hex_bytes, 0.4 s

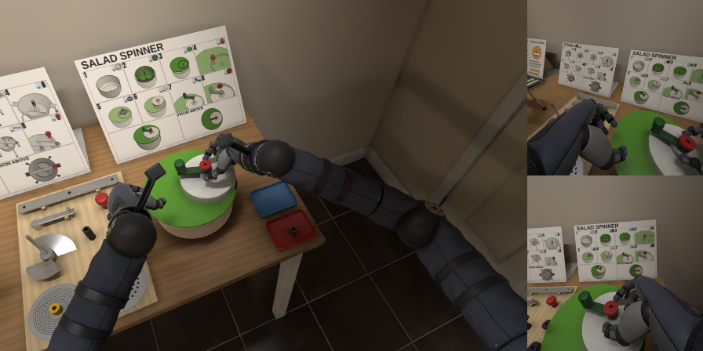R -110 676 515, -63 77 -9, -15 -1 99, 27, tips 15 19 124, 15 77 126, 6 45 65, -10 42 57, -22 41 52. L -220 654 415, 28 79 54, 89 1 -46, 22, tips 15 -21 124, 15 -73 125, 6 -43 74, -10 -40 66, -22 -39 60. Base. Camera 856, 3 81 59, 100 -3 0

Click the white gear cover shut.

9257E762B7ED8077F7AEE8008008008018117F38007F38458017F182A8057E982E800800800800800800C46800800800800800800800800800800800800800800800800800800
